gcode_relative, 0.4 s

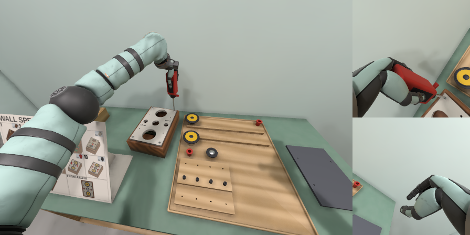R 519 -474 315, 34 -6 -94, 92 -18 34, 9, tips 13 24 104, 13 55 106, 5 37 62. L 740 118 251, 0 0 -100, -97 26 0, 36, tips 13 -14 104, 18 -63 105, 3 -62 104. Base. Head 9 29. Camera 206 12 522, 73 13 -67, 15 -99 -4

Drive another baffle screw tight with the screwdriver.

T1 G91 G1 X0.0 Y0.0 Z0.0 A0.0 B0.0 C0.0 S9.4
T2 G91 G1 X-0.2 Y0.6 Z-0.2 A0.0 B0.0 C0.0 S20.9
